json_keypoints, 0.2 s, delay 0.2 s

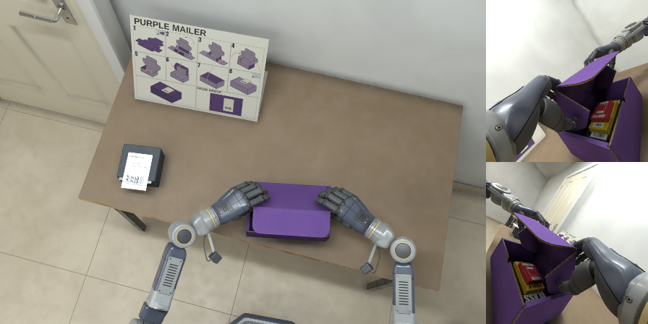R 557 -80 920, 32 66 -68, 37 58 73, 55, tips 13 11 124, 21 82 126, 4 80 126, -13 76 122, -27 78 109. L 538 110 918, 44 -59 -68, -48 49 -73, 53, tips 15 -14 124, 21 -83 125, 4 -81 125, -12 -78 122, -27 -80 109. Base. Camera 206 85 2279, 31 6 -95, 17 -99 -1
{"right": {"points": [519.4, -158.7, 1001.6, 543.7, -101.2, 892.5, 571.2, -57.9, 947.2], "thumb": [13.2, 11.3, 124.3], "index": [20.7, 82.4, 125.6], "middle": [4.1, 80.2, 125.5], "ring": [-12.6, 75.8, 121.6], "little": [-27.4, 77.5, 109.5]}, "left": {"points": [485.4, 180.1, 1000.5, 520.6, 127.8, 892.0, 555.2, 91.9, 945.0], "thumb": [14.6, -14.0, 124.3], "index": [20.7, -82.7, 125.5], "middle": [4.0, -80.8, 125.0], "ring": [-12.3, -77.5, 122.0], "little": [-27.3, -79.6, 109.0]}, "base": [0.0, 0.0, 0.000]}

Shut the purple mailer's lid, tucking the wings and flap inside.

{"right": {"points": [525.2, -165.8, 991.8, 550.2, -102.1, 886.5, 574.8, -61.4, 943.0], "thumb": [14.4, 11.4, 124.4], "index": [20.7, 79.9, 125.5], "middle": [4.1, 81.1, 125.5], "ring": [-12.7, 75.6, 121.6], "little": [-27.3, 77.4, 109.5]}, "left": {"points": [483.3, 187.1, 1021.9, 519.1, 135.3, 913.9, 553.0, 101.1, 964.0], "thumb": [15.6, -15.0, 124.3], "index": [20.7, -79.5, 125.5], "middle": [3.9, -79.8, 125.0], "ring": [-12.3, -75.8, 122.0], "little": [-27.3, -77.6, 109.0]}, "base": [-0.1, 0.0, 0.000]}
